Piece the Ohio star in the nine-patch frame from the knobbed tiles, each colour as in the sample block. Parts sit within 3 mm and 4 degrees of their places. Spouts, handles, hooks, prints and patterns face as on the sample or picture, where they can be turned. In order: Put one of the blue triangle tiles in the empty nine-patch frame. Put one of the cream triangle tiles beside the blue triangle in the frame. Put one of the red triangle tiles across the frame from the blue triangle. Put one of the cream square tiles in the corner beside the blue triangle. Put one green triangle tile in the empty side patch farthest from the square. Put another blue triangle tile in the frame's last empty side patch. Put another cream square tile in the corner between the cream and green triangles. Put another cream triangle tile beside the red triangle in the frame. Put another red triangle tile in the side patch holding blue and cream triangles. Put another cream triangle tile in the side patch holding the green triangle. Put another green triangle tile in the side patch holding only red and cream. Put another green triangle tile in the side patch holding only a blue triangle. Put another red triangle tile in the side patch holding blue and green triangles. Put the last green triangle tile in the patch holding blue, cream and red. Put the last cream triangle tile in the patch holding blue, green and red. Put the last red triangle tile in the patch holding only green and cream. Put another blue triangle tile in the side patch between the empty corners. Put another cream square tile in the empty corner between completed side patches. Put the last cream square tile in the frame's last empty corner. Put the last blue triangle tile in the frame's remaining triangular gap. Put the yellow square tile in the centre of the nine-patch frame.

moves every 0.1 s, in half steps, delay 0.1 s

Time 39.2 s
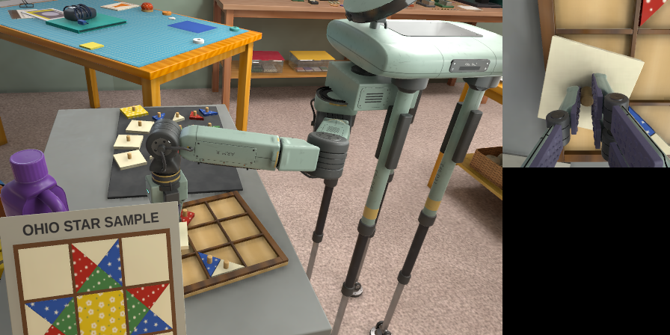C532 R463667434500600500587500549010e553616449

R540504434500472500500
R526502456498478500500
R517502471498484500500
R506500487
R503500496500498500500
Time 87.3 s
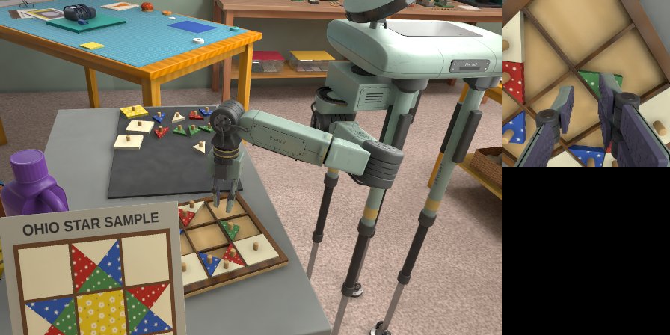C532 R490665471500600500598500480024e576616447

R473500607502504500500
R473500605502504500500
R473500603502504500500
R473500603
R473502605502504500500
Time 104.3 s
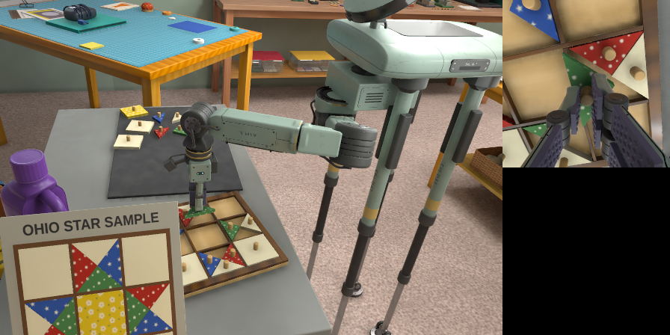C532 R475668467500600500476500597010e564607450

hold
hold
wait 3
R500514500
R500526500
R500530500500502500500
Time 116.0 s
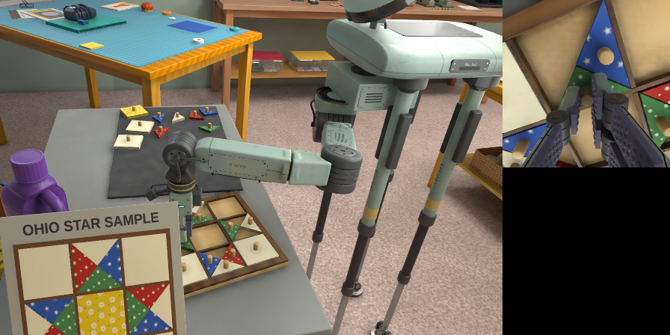C532 R467677445500600500492500600010e558622447

hold
hold
R500502500500500500514
hold
hold
hold
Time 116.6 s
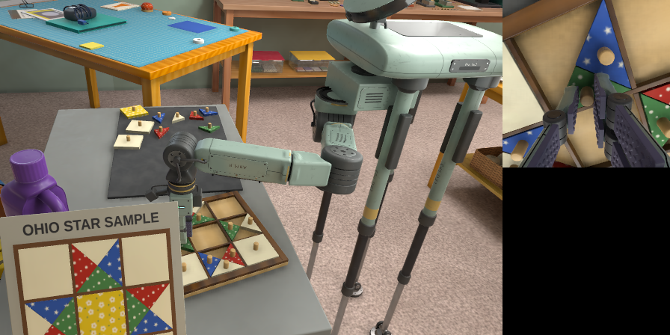C532 R468677445500600500492500600022e558622447

R500498500
hold
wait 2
R500494500
R500486500e500500500
R499472506
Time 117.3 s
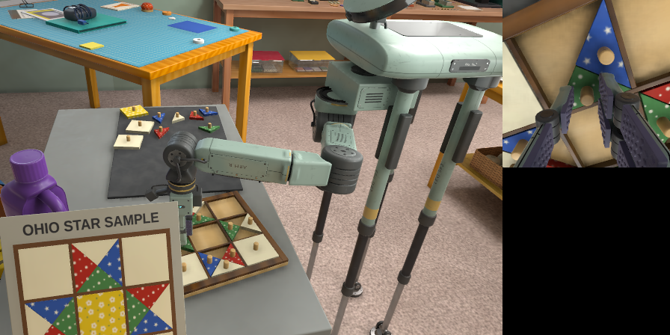C532 R468676445500600500492500600024e558622447

R495458517
R486454542
R478462577
R472476601
R471488605
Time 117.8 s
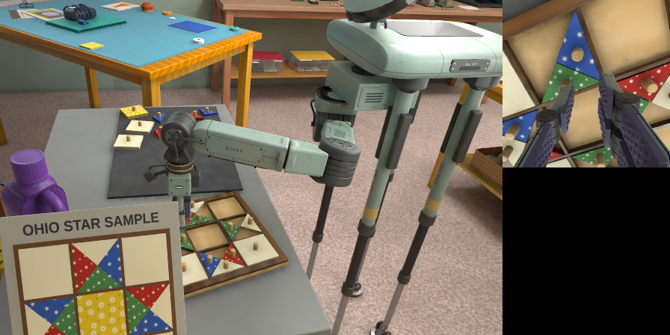C532 R464666457500600500492500600024e552616449

R468492608500500500500
R468494608
R469496606
R469500606
R471500605
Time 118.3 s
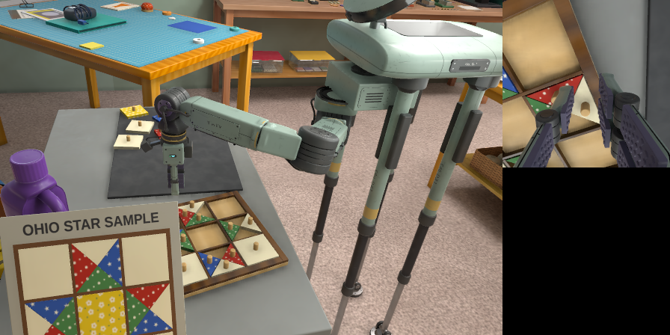C532 R456665486500600499492501600024e538613454

R470500608
R469500604
R469500604e434498541
R471500606e431502546
R470502608
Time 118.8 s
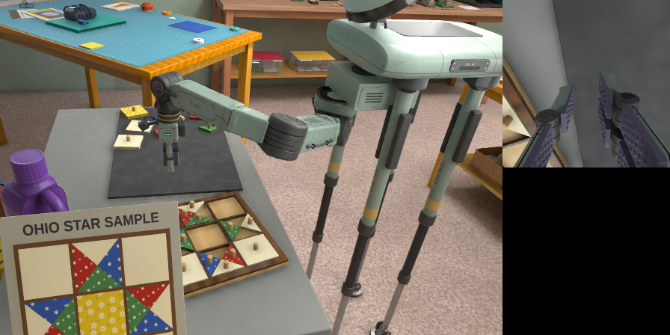C532 R448665515500600500492500600024e520611465

R469502604
R468500608
R471502605
R471502605
R469502606
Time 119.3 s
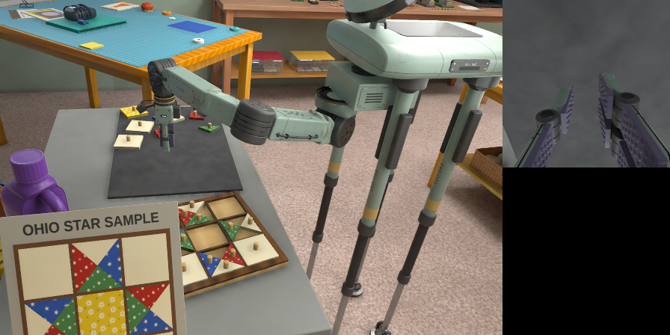C532 R440665543501600500492500600024e502610483

R471504606
R471506606
R469508606
R469510606
R470512608
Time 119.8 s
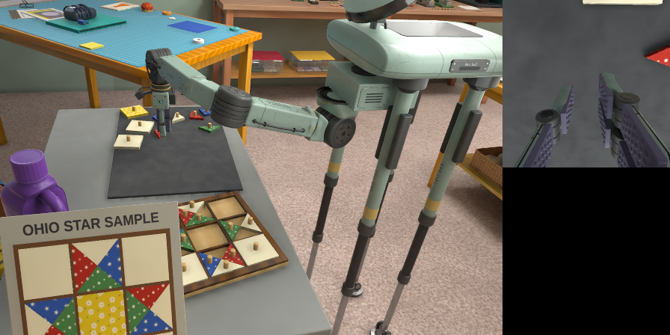C532 R431667572501600500492500600024e489612507

R472512597
R475510583
R481508560
R489506541
R494504521
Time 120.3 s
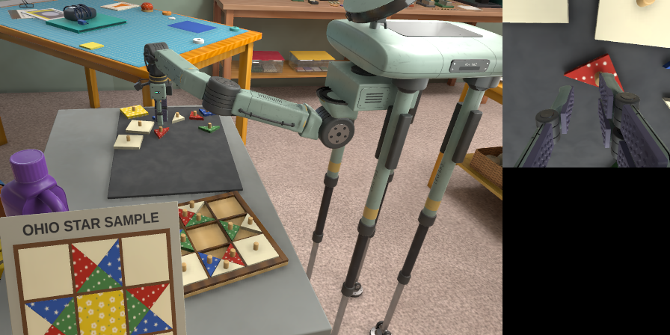C532 R425669594501600500492500600024e484615527

R497502508
hold
hold
hold
hold
R500514500
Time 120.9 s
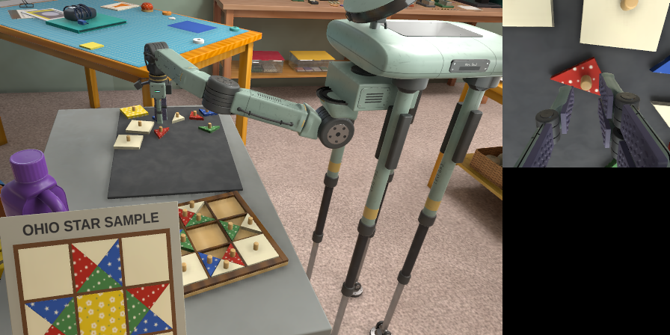C532 R425670596500600500492500600024e484615528

R498530498
R498536498
R500532500500500500476
R500524500
R500516500
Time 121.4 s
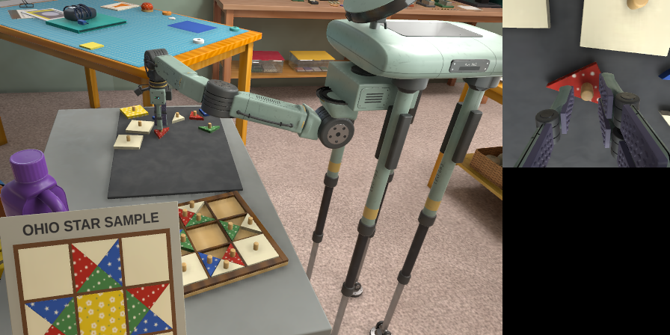C532 R424677596500600500492500600023e483619527

R500508500
hold
hold
hold
hold
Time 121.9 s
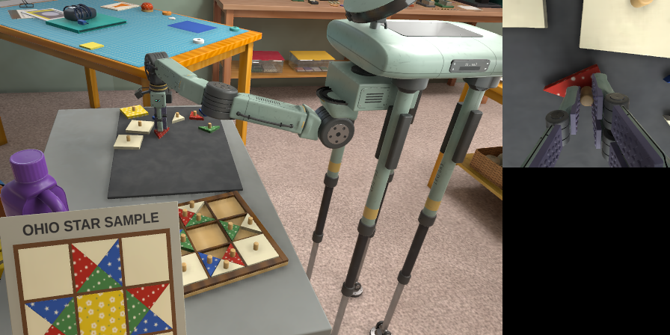C532 R424678596500600500492500600010e483619527

R500492500
R500480498
R502462488
R507452471500502500500
R515456438500506500500
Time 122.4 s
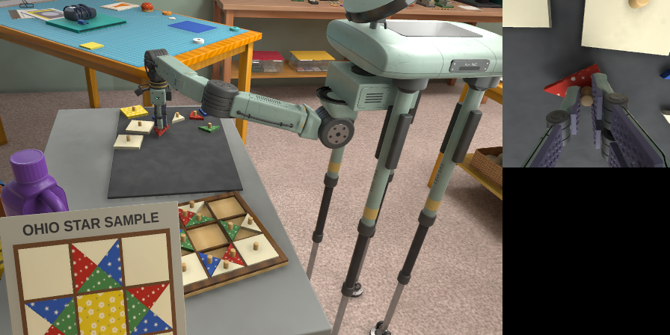C532 R425673594500600500492500600010e484616525

R522470411500510500500
R525482397500514498500
R527488395500516498500
R527494397500516498500
R525496393498516498500
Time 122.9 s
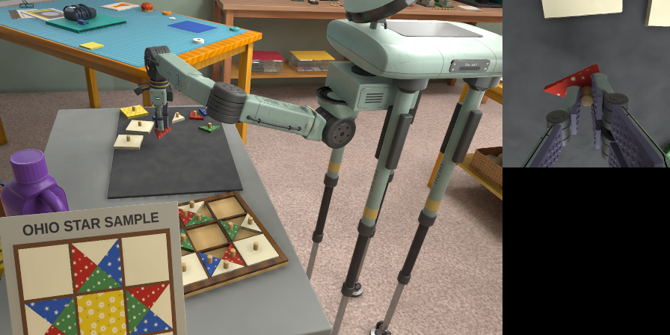C532 R431666569499600500503500600010e492611499

R525498395498516498500e541506418
R525500395500516500500
R525500393500516500500
R527500395498516498500
R527500397498516498500
